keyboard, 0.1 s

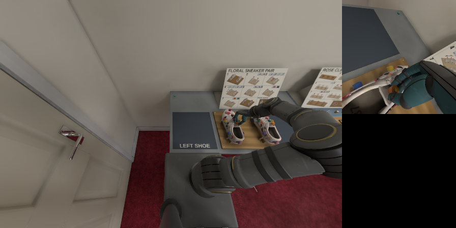R 405 602 343, 0 96 -29, -36 27 89, 8, tips 13 29 104, 20 51 105, 4 48 105. Base. Head 0 56. Camera 1536, 0 83 56, 100 0 0

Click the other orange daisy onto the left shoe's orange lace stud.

> a1 r6 w2 x1 thumb -1 -5 2 index 1 4 1 middle 0 2 1
